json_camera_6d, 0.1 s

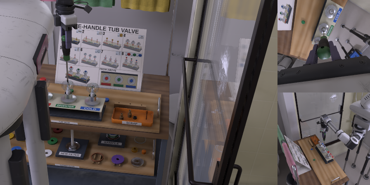R -275 -187 1309, -7 86 51, 52 47 -71, 31. Base. Camera 1700, 7 -85 -52
{"arm": {"position": [-0.275, -0.187, 1.309], "rotation": [0.848, -0.216, 0.484, 0.525, 0.470, -0.710], "gripper": 0.031}, "base": [0.000, 0.000, 0.000]}

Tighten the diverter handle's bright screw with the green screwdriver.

{"arm": {"position": [-0.275, -0.184, 1.311], "rotation": [0.996, 0.043, 0.077, 0.043, 0.520, -0.853], "gripper": 0.021}, "base": [0.000, 0.000, 0.000]}
